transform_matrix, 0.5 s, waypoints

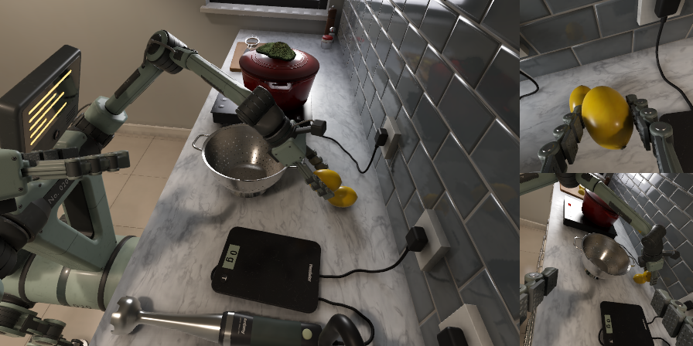R 374 -146 312, 44 80 -42, 89 -33 31, 116. L 754 31 133, 68 -2 -73, -3 -100 -1, 55. Camera 636 -454 599, -5 73 -69, 99 10 3
right matrix: -0.111 0.892 0.439 0.374 0.510 -0.328 0.796 -0.146 0.853 0.312 -0.418 0.312; gripper: 0.116
left matrix: 0.729 -0.034 0.684 0.754 -0.032 -0.999 -0.016 0.031 0.684 -0.010 -0.730 0.133; gripper: 0.055

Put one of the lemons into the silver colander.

right matrix: -0.111 0.891 0.440 0.373 0.511 -0.329 0.794 -0.146 0.853 0.313 -0.419 0.312
left matrix: 0.764 -0.074 0.641 0.654 -0.063 -0.997 -0.040 0.072 0.642 -0.010 -0.767 0.179; gripper: 0.049
